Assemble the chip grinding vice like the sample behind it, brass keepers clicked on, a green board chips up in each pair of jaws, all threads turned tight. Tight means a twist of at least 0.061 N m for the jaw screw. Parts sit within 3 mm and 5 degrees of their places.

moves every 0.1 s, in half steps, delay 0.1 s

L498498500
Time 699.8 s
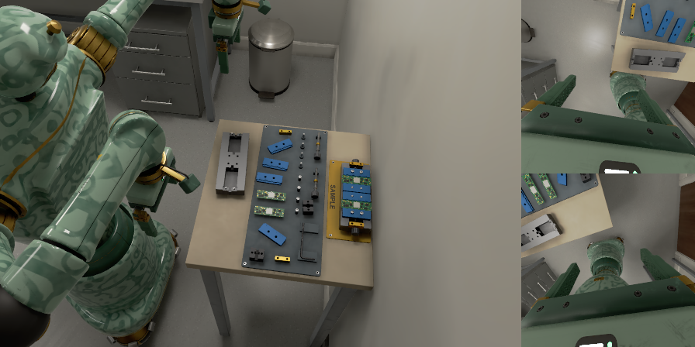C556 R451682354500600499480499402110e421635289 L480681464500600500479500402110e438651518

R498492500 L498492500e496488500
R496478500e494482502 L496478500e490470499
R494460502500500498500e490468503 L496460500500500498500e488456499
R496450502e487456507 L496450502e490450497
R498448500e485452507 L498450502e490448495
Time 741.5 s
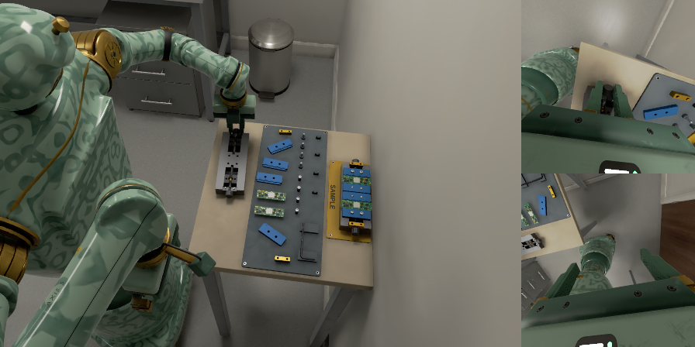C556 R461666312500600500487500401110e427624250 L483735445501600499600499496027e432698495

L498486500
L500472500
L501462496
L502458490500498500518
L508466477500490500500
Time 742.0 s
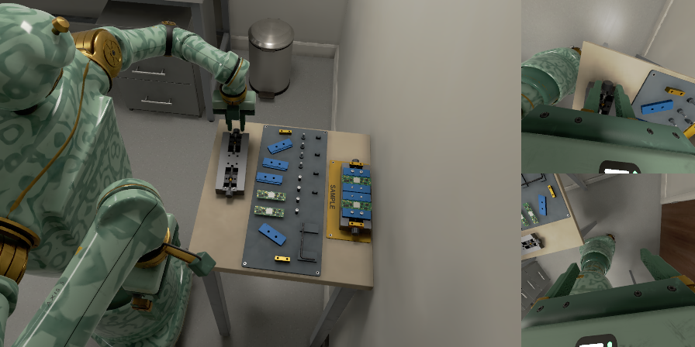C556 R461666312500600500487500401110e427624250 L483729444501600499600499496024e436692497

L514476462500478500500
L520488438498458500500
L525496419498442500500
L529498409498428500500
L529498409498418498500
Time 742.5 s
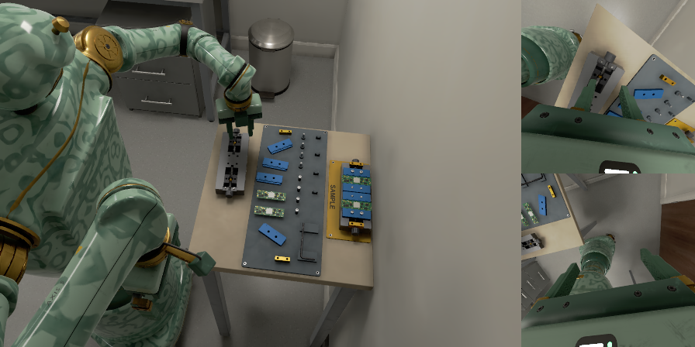C556 R461666312500600499487499401110e427624250 L489724429501600500595499532042e454690487

L528498413498412498500e567496438
L525500417498410498500e559494436
L525500421498412500500e552488437
L524498423498412498500e548484439
L522500423498412498500
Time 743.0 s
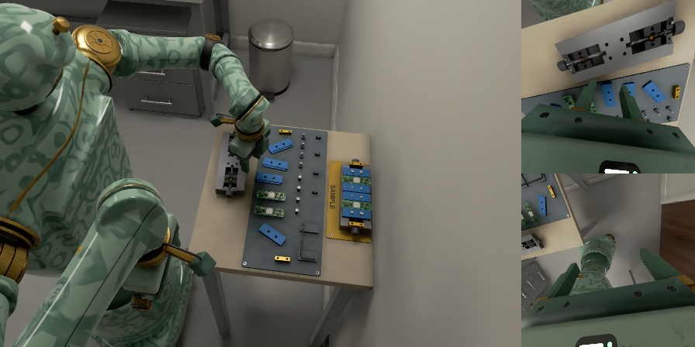C556 R461666312500600499487499401110e427624250 L496724406501600501541499591042e470686469

L522500425498412500500
L524500427498412500500
L524498427496412497500
L522498423496410497500e527484429
L523498419498412500500e524486423
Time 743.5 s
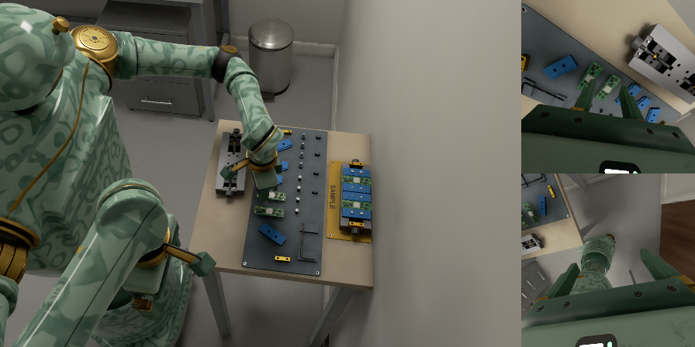C556 R461666312500600499487499401110e427624250 L502724385501600501458499591042e480680451

L526500415498414500500
L528500411498412498500
L529500409498418498500
L527500409496428499500
L522502423496446499500
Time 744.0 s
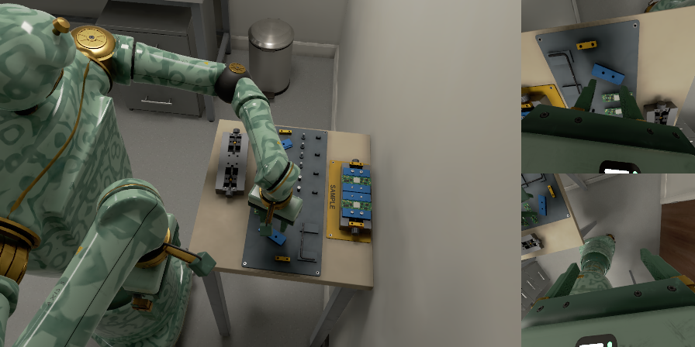C556 R461666312500600499487499401110e427624250 L510724361500600501406500533042e484674426

L518506440498464500500
L512514459498482500500
L506522473498494498500
L504520486
L501512496
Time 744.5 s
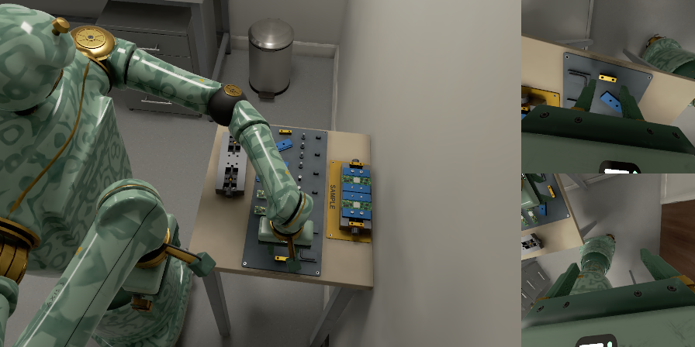C556 R461666312500600500487500401110e427624250 L514728348500600501400500510042e481675413

L498508500
L498506502
hold
hold
hold
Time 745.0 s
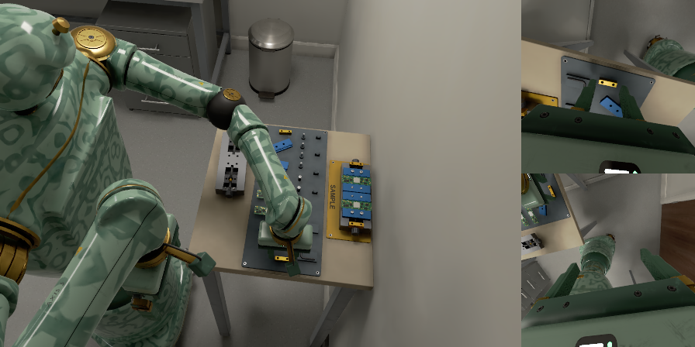C556 R461666312500600500487500401110e427624250 L514730348501600500401501510042e481675413

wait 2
L500512502
L500524502
L500524502
L500520502500502500500
L498512500
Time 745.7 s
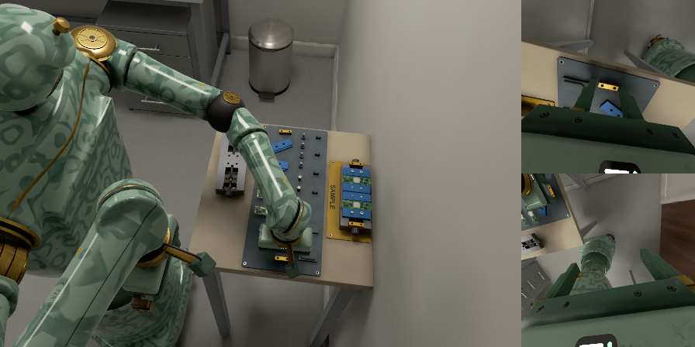C556 R461666312500600500487500401110e427624250 L514735348500600500401500511042e480678413

hold
hold
L500500502500500500482
hold
hold
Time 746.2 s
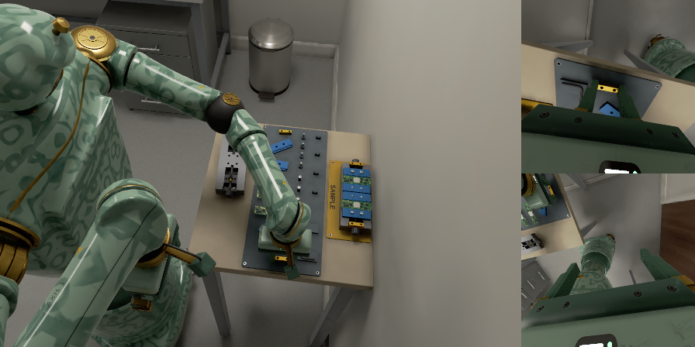C556 R461666312500600500487500401110e427624250 L514735348500600500401500511035e480679413

hold
L500496500
L500482500
L498466500
L495452507
L487446518500498500500
L471454540
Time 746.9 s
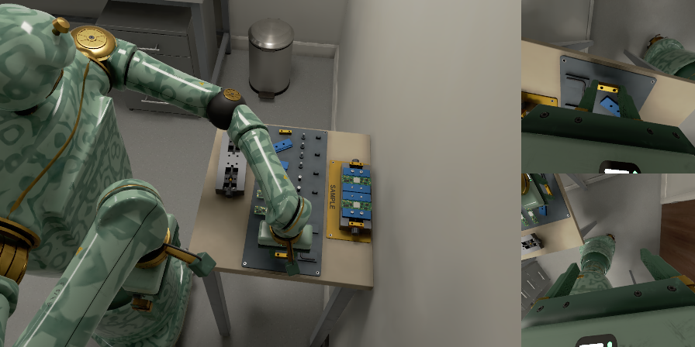C556 R461666312500600500487500401110e427624250 L513727350501600500401501511035e482674417

L454474562500498502500
L443488576500498502500
L440496584500498502500
L438500583502498502500
L436502583502496502500
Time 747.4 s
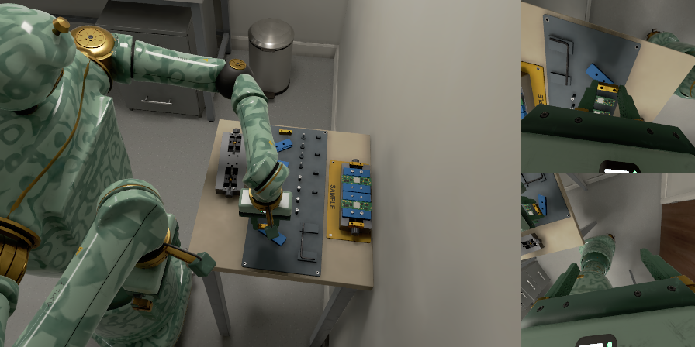C556 R461666312500600500487500401110e427624250 L500722368502600499400502509035e484673442

L436500585
L438500583502498502500
L441504578502498502500e473504579
L449508569500498502500
L464514549
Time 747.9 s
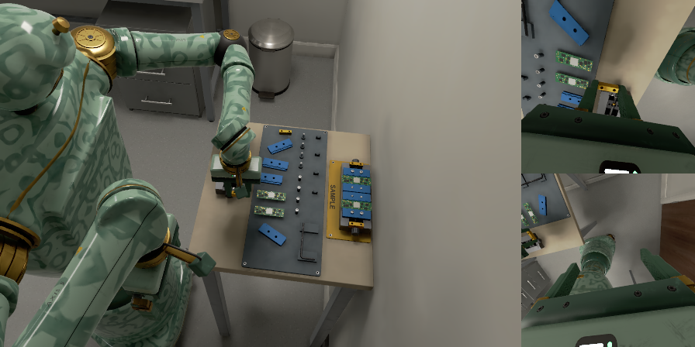C556 R461666312500600500487500401110e427624250 L484723390501600499400501506035e478673465

L480518527
L492516511
L495512503
L498508500
L500504500
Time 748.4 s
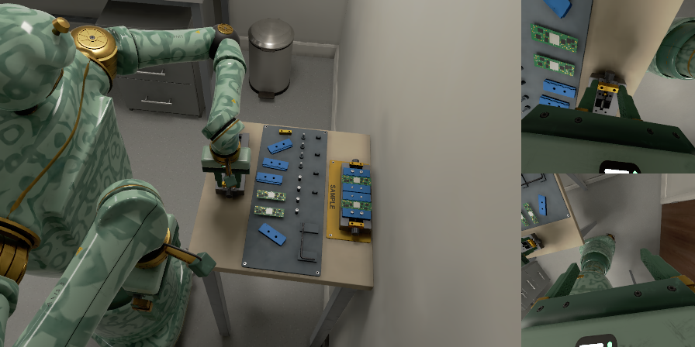C556 R461666312500600500487500401110e427624250 L480727395501600499400501506035e475675468

hold
hold
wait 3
L498502502
L500504502
L500506502502500500500
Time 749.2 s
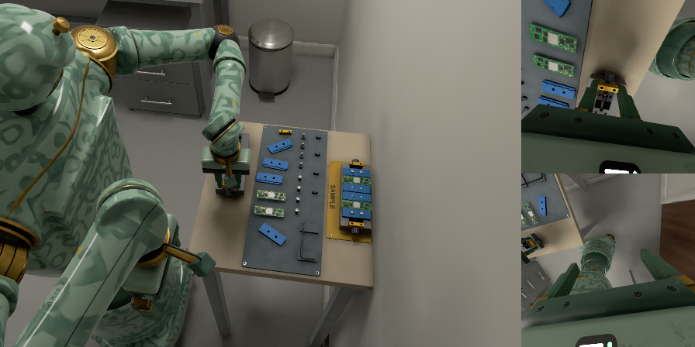C556 R461666312500600500487500401110e427624250 L480728396501600499400501506035e475676469

L498506502
L498504502
L500504502
L500504500
L500504498
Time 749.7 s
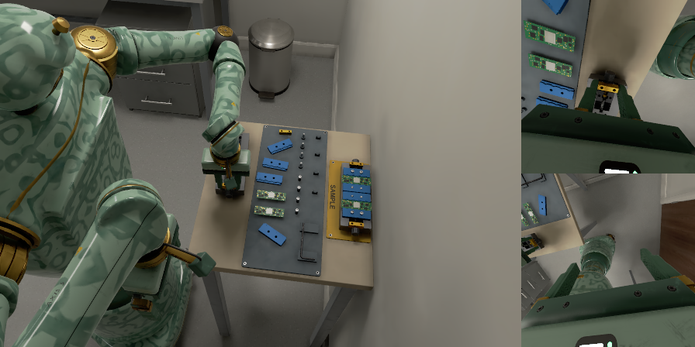C556 R461666312500600500487500401110e427624250 L481729396500600500400500506035e475677468

L498504498
L498504500
L500506502
L500508502
L498508500
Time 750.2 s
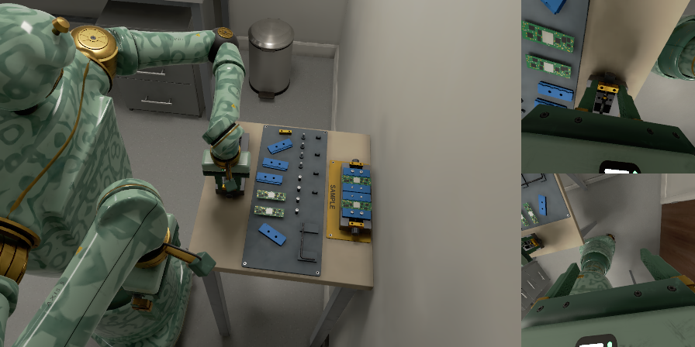C556 R461666312500600500487500401110e427624250 L481731396500600500400500506035e474678468

L498512500
L500500500
hold
hold
hold
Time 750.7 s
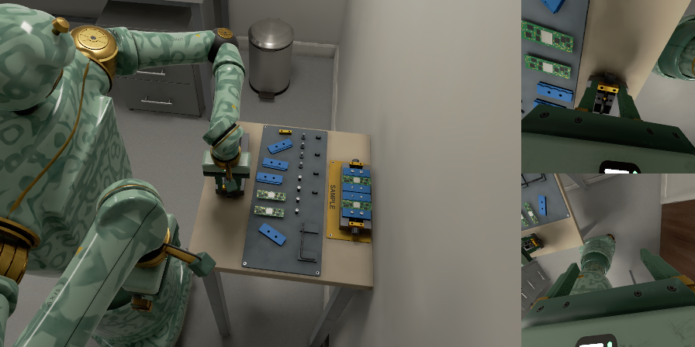C556 R461666312500600500487500401110e427624250 L481731396500600500400500506035e475678468

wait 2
L500500500500500500510
L500500500500500500506
hold
L498494500
L498488502
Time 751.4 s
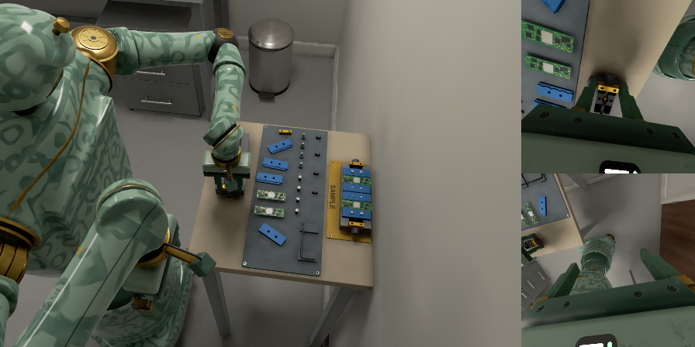C556 R461666312500600500487500401110e427624250 L481731396500600500400500506041e475677468

L503478507
L512468516
L528470539
L547482564
L558492580
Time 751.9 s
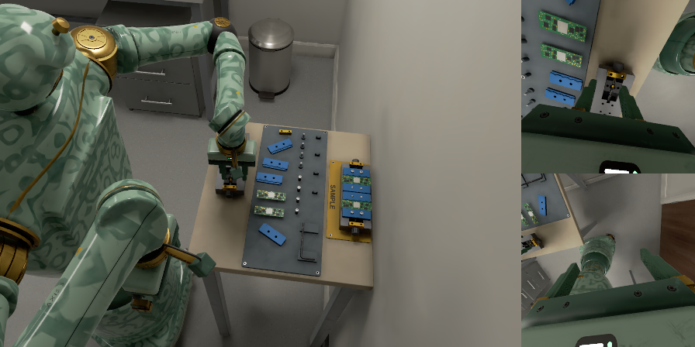C556 R461666312500600500487500401110e427624250 L487724404500600500400500506041e472672475

L563498587
L563500587
L563500589
L563498589
L563498587
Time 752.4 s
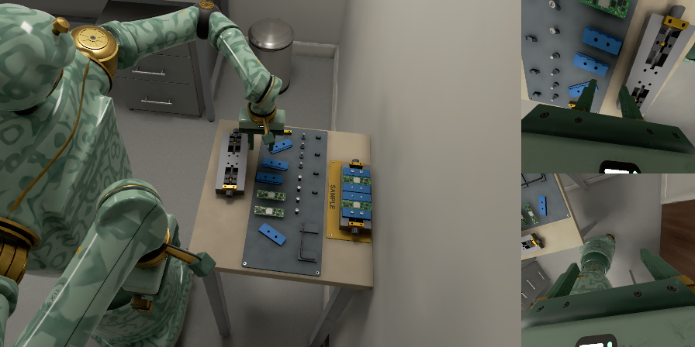C556 R461666312500600500487500401110e427624250 L505724428500600499400500506041e462671488

L560502582
L557506578
L543514561
L525522536
L512522516
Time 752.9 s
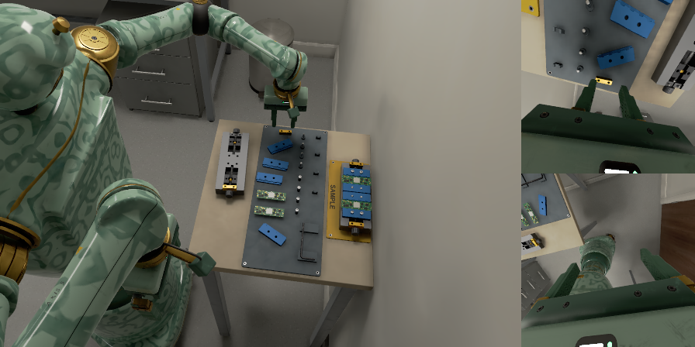C556 R461666312500600500487500401110e427624250 L518727446500600499400500506041e459672490

L504514503
L500508500
L500506500
hold
hold
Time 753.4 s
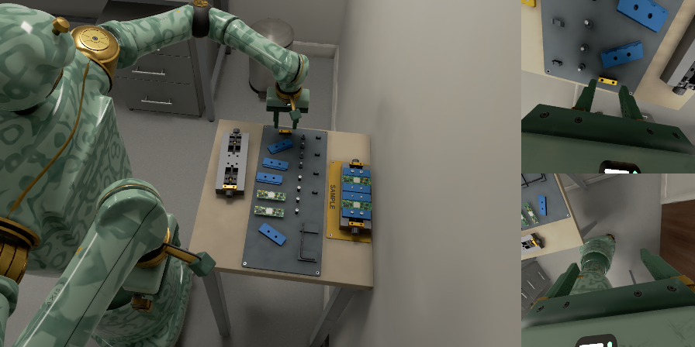C556 R461666312500600500487500401110e427624250 L519730446500600499400500506041e459673490

hold
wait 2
L498510498
L501522496
L501524496502502500500
L500518498
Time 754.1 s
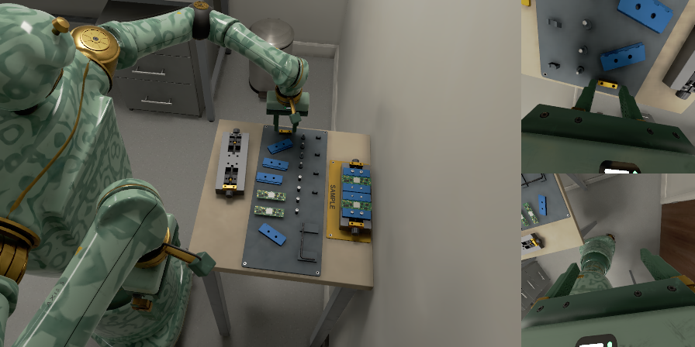C556 R461666312500600500487500401110e427624250 L519734446500600500400500507041e460674489

L500512500500500500500
hold
hold
L498498500500500500483
hold
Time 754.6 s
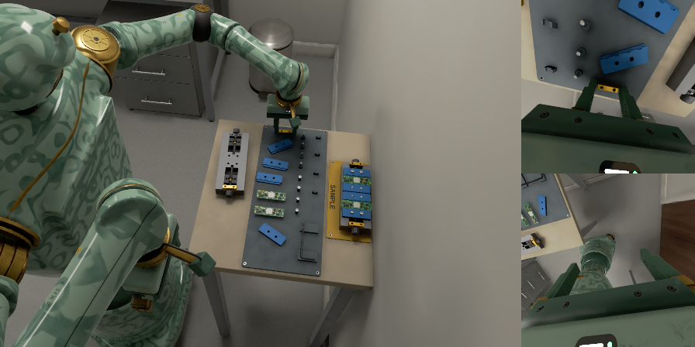C556 R461666312500600500487500401110e427624250 L519735446500600500400500507039e460675489

hold
hold
L500496500
L500482500
L498466500
L490452498
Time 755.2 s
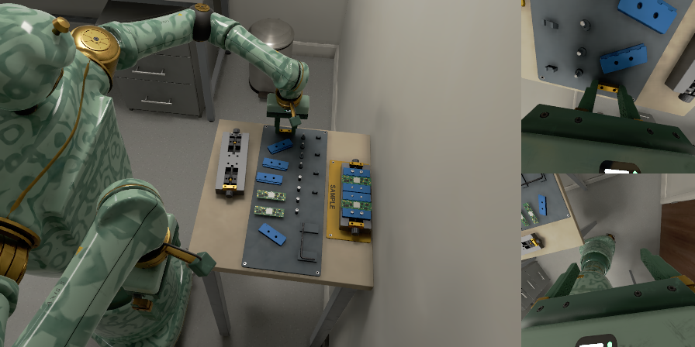C556 R461666312500600500487500401110e427624250 L519733446500600500400500507035e460674489

L476444496
L448458494
L421476489
L405490487
L397498486498498502500
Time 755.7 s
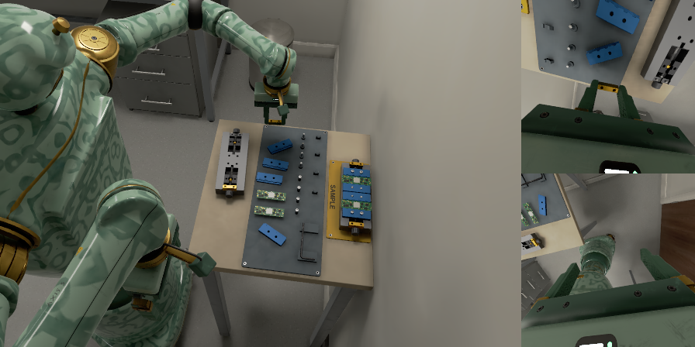C556 R461666312500600500487500401110e427624250 L505722444501600500400501507035e452668497

L403504489
L415506489
L441514491
L466520495
L484518498
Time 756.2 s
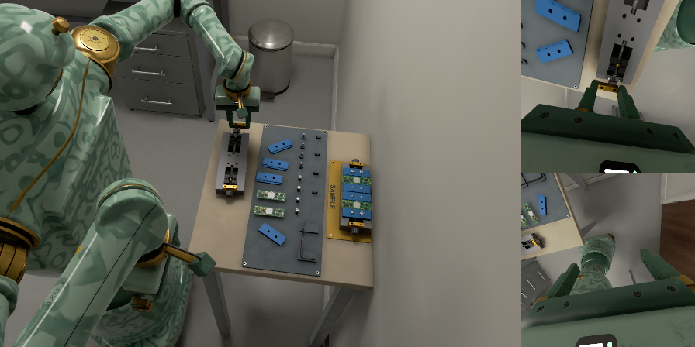C556 R461666312500600500487500401110e427624250 L484725441500600500400500506035e443666502

L494512499
L498506500
L500504500
hold
hold
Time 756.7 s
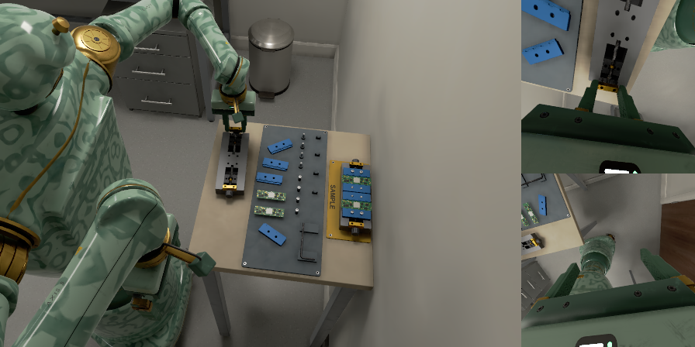C556 R461666312500600500487500401110e427624250 L483728441500600499400500506035e443667502

L498500500
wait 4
L498502498502500500500
L498506498
L500506498
L500504500
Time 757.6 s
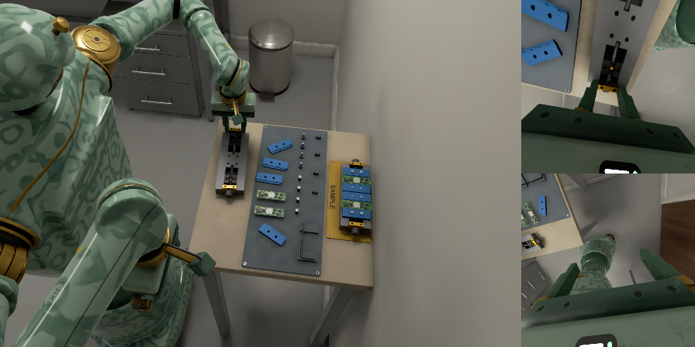C556 R461666312500600500487500401110e427624250 L483729441500600500400500506035e444668502

L498504500
L498504502
L500504502
L500504502
L498506500
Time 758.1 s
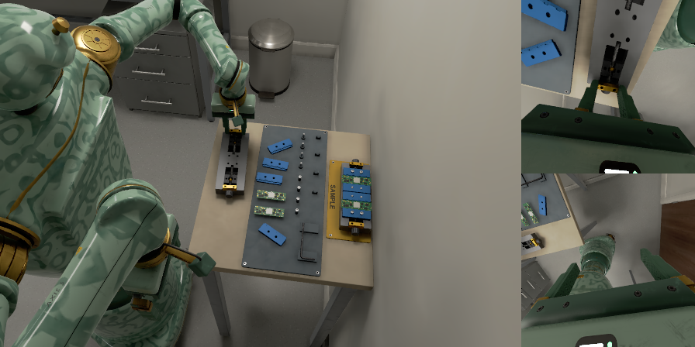C556 R461666312500600500487500401110e427624250 L483730441500600500400500506035e444668502

L498506500
L498508500
L498508500
L498512500
L498512500
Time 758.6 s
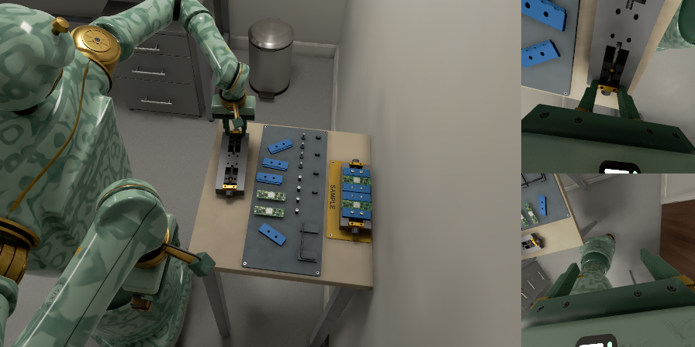C556 R461666312500600500487500401110e427624250 L483731441501600500400501505035e444669502

L498500500
hold
hold
hold
hold
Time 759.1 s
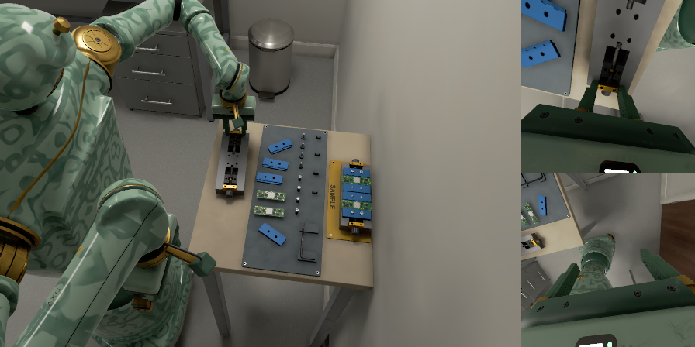C556 R461666312500600500487500401110e427624250 L483731441500600500400500505035e444669502

L498500500500500500500
L498500500500500500510
L498500500500500502506
hold
hold
L500496502
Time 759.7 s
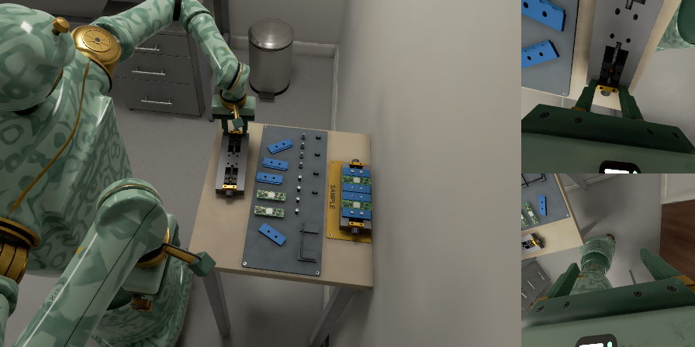C556 R461666312500600500487500401110e427624250 L483731441500600500400500505041e444669502

L500490500
L502478498
L509466497
L524466492500492498471
L541478484500480500500
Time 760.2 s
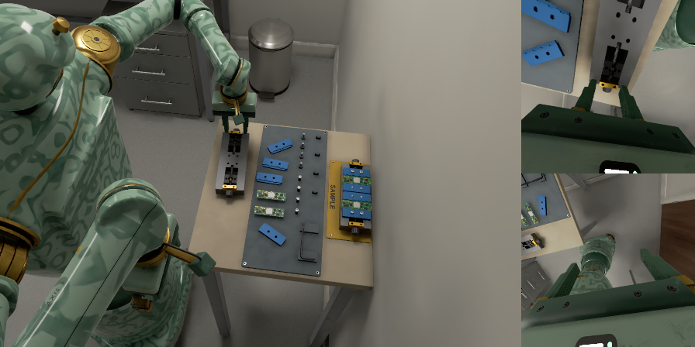C556 R461666312500600500487500401110e427624250 L485726440500600500400500505041e446667501

L560488479500464500500
L575494475500444500500
L584498471500430500500
L588500469500422498500
L588502469500422498500
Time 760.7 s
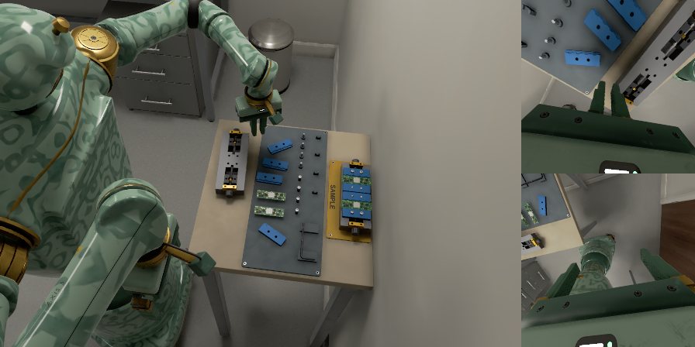C556 R461666312500600499487499401110e427624250 L504723434499600500409499458012e461669490

L590500470500424498500
L584502471498434498500
L573506475498450498500
L555510482500470498500
L536516488
